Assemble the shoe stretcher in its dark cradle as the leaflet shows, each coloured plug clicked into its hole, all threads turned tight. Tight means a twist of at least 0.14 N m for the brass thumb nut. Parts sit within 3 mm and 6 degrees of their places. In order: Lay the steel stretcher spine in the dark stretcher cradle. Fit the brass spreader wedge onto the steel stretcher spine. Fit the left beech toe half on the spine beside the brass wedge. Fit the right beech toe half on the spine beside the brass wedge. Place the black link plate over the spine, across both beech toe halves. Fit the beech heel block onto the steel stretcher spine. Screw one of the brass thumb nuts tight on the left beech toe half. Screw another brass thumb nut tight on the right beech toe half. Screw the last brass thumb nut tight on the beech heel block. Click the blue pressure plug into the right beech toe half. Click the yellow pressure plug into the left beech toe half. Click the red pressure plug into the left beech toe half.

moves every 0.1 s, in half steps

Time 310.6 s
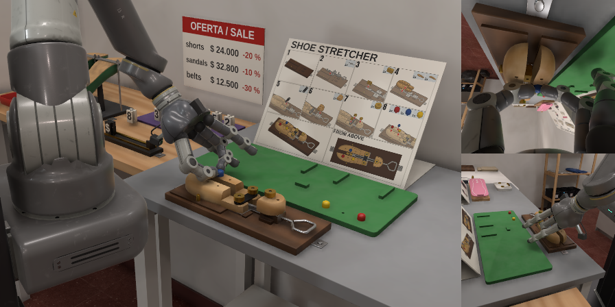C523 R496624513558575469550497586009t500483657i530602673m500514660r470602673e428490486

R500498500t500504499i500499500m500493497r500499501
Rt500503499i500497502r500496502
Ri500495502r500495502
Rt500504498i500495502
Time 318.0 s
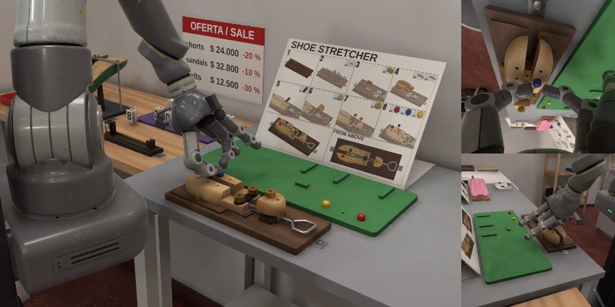C523 R497621512541589479552496585015t500479658i530618663m500518660r470615665e438483474

R547486485514548518500r500505496
R565492479521564523500r500505496
R571494473528572522500i500502498m500501500r500505496
R572496472533574518500r500505495
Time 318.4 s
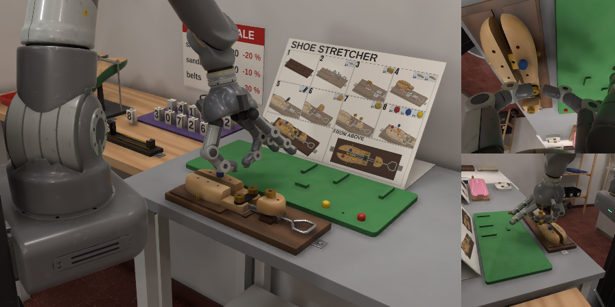C523 R509619508517596480584496554015t500479658i530624657m500518660r470620661e449482472

R572498472535576515500r500504496
R570500471539576510500m500501500r500504496
R570500471540576504500
R568498470540576497500
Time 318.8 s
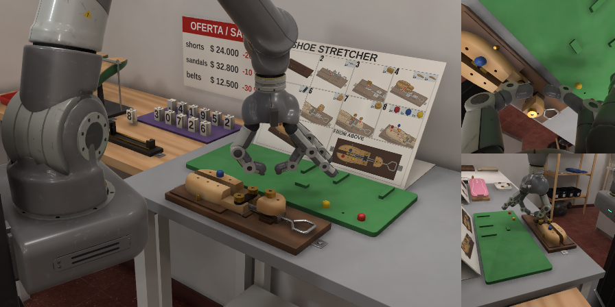C523 R525619503503600502600497497016t500479658i530624657m500519660r470620661e459482467

R566500470539574491500
R562502472536572484500
R558506475532572482500
R546508479525560483500
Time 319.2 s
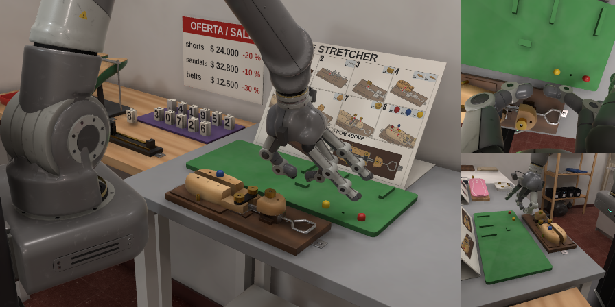C523 R539620498519595523582497443017t500479658i530624657m500519660r470621661e463481460

R537512483518546483500
R529512487513538482500
R520512491508528486500
R513510494506520490500e519502481
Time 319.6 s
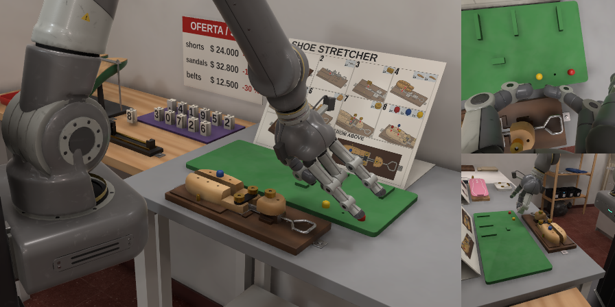C523 R547622495537590524561496421017t500479658i530624657m500519660r470621661e466481457

R507506497503512495500e514500485
hold
hold
R499500502
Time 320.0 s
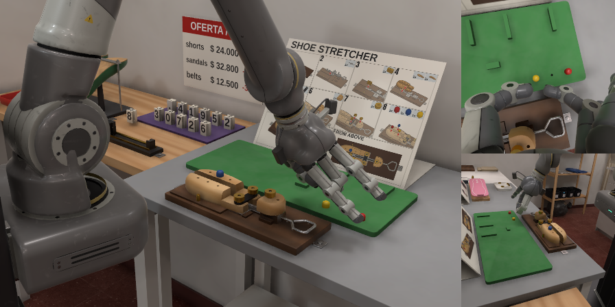C523 R548623494540589524557496418017t500479658i530624657m500519660r470621661e468481455

hold
hold
R503502502
R507508504
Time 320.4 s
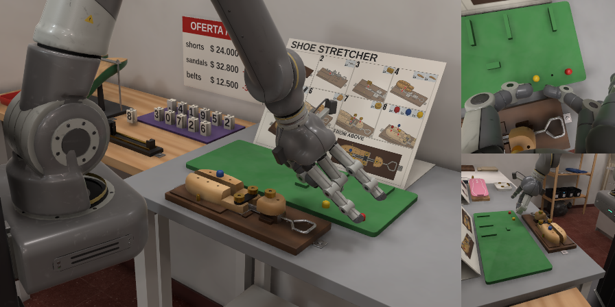C523 R548623494540589524557496418017t500479658i530624657m500519660r470621661e469481455

R510514506
R510514506e533508478
R507512504e536508466
R506510501e533508466
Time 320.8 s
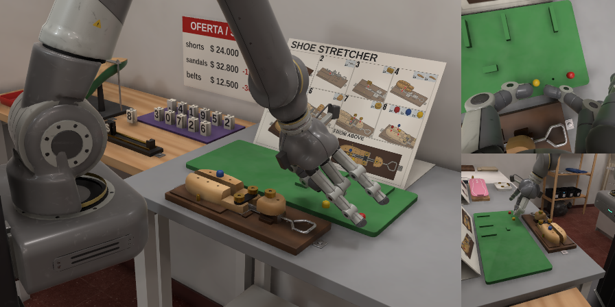C523 R550627496540589524557496418017t500479658i530624657m500519660r470621661e475483452

R507512504e531510472
R508518505e539514472
R507528504501500498500e549520467
R503530502
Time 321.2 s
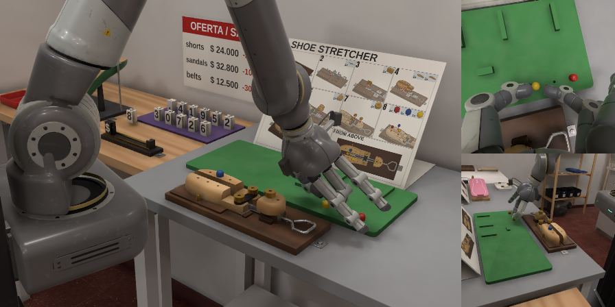C523 R551631496540589523557496418017t500479658i530624657m500519660r470621661e484486446

R502520504
R501510503t500505500m500495500r500504496
R500506500
Rt500505500m500495500
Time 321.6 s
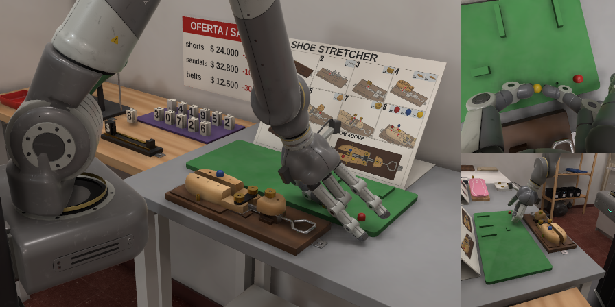C523 R552634497541588524557496418011t500482658i530624657m500516660r470620661e489488443

Rt500499500m500495500
Rt500500499m500498499r500504496
Rt500502498i500496504m500494497r500502498
Ri500493506m500496497r500499501
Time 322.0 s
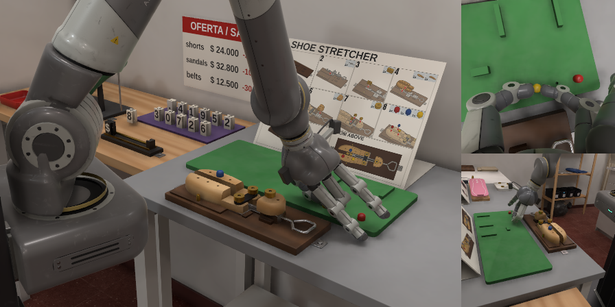C523 R552634497541588524557496418009t500481658i530624657m500514660r470619662e489488443

Rt500504498i500493506r500499501
Ri500494505m500496498r500499500
R500496500i500494504r500499500
R500486500r500499501
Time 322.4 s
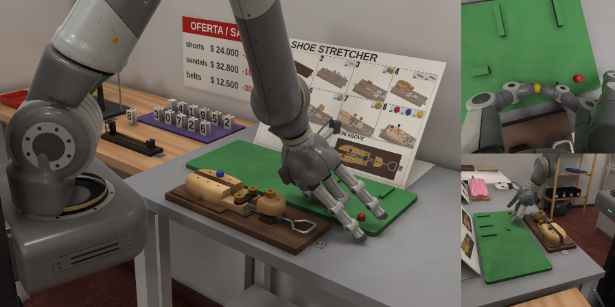C523 R552634497540588524557496418009t500482658i530616664m500514660r470616664e489488444

R500476500t500505498i500495503m500495497r500493505
R500476500i500492505m500495498
R500480500t500503498i500492505m500496498r500494504
R500484500t500503499i500492505r500495503
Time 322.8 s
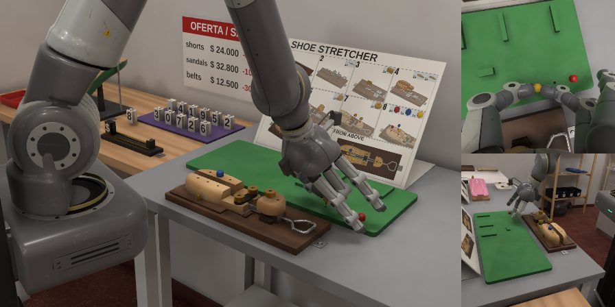C523 R552629497541588524557496418009t500482658i530608669m500514660r470610668e482485447

R497486501i500495503r500495503
R497482501r500495503e461490540
R500480500498498499500e457490546
R501478503r500497502e459492543
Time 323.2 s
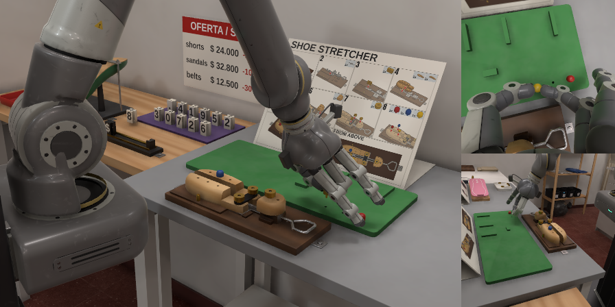C523 R552625497541588524558496418009t500482658i530603672m500514660r470606671e474483454

R496480500500498500500e463494529
R469466500500480500500e453484492
R437454503500456500500e442474457
R419464501500446500500t500503498
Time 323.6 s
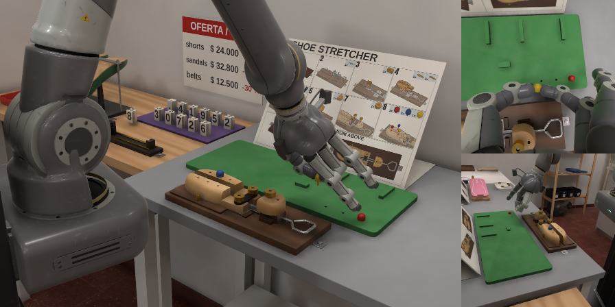C523 R545618498536588531570496429009t500482658i530603672m500514660r470604672e464479452

R416488502499442502500t500504498i500497501m500494497r500499500
R414500506499438502500i500495502r500497501
R405502505501434503500t500505497i500494503m500492496r500496502
R396502504501428503500t500506497r500495503
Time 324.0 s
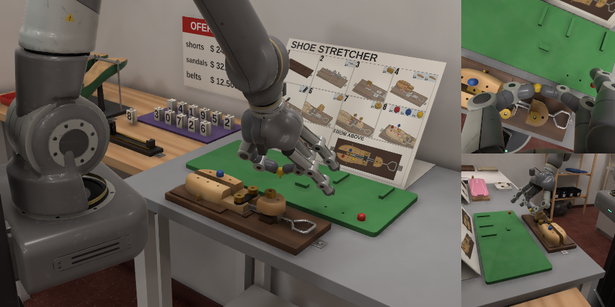C523 R525616498519588543595495468008t500482658i530599674m500514660r470601673e457476444

R394504507499426502500i500496502m500491495r500494503
R403508508499432502500r500496502
R414514506501440503500t500507496m500490495
R433518505501452503500r500498500
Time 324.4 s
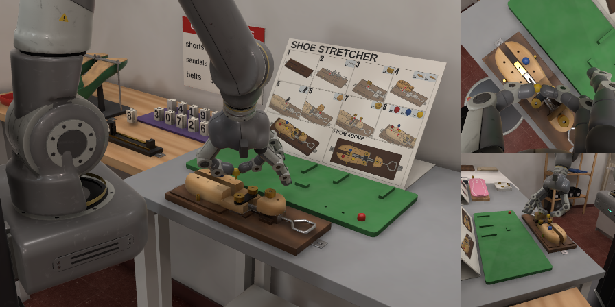C523 R503617500496588547598495518008t500482658i530595676m500514660r470596676e454476443

R457520504501468503500
R477514502501484503500
R490506501499494502500
Rt500506497m500492496
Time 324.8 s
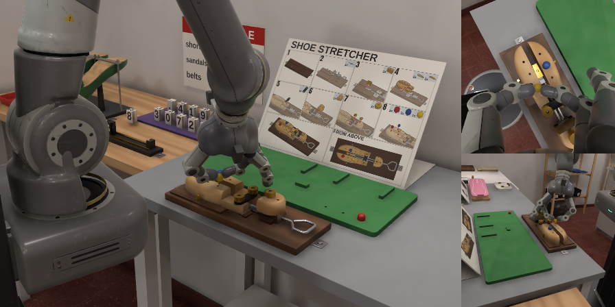C523 R497620500488588546594496533008t500482658i530595676m500514660r470594676e457476444

R500500500t500504498i500499501m500494498
Ri500502499m500495498r500503499
R500500500502500501500i500504498r500505498
R500500500503500502500i500506497r500506498
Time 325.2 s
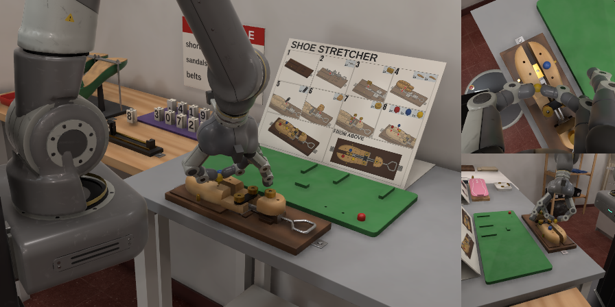C523 R497620500488588546594496533008t500482658i530596675m500514661r470596675e457476445

R500502500504500505500t500503498r500505498
R502502501506500506500
R502500501507500507500
R500500500507500507500i500502499r500502499
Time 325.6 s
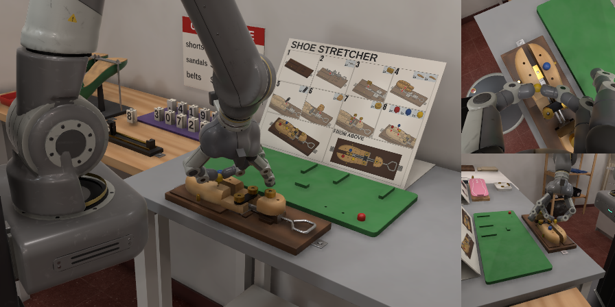C523 R497620500484586549594499533008t500482658i530601673m500514661r470601673e460477446

R500500500506500506500
R500500500506500506500
R500504500506500506500
R500508500
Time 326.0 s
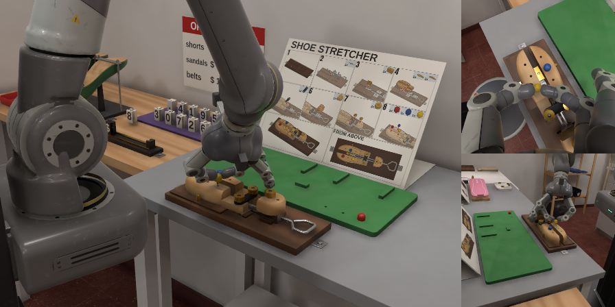C523 R496621500480583553594502533008t500482658i530602673m500514661r470602673e464478447

R500510500
R498510499
R498512499t500504498i500499500m500494497r500499500
R499514502i500497502m500493497r500497501
